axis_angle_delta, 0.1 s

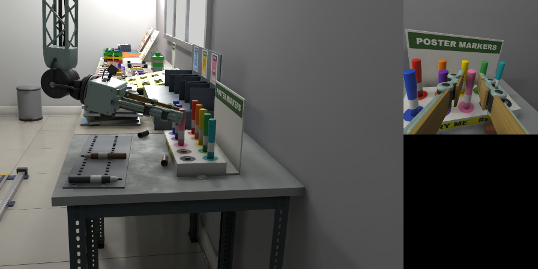R 960 -258 125, 94 -28 -21, -29 -96 0, 32. Base. Camera 823 -1379 388, 18 94 -27, 98 -18 4

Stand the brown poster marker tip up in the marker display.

position: -1.9 0.4 -0.3; rotation: 0.17 0.86 0.49 3.1
base: 0.0 0.0 0.0
